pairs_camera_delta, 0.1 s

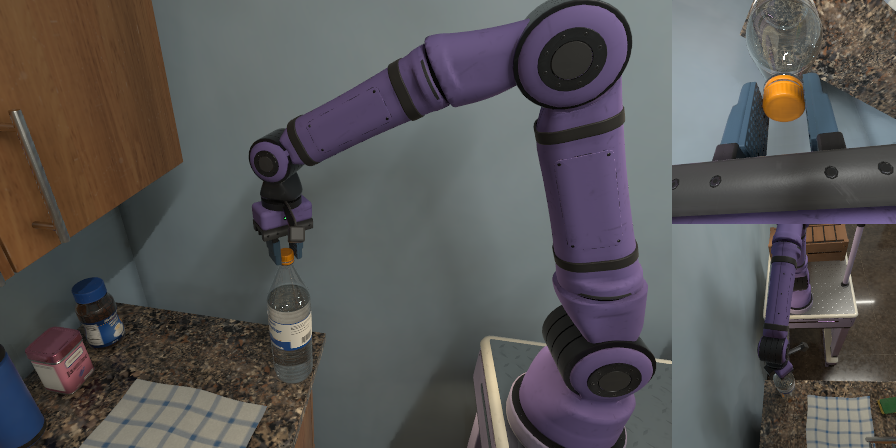R -95 52 745, 0 87 49, -87 24 -44, 31. Camera 1640, 0 -87 -49

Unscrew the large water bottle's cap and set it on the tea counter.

position x=+0 y=+8 z=+5 rotation rx=+0.1 ry=-24.5 rz=-14.5 grip=-10
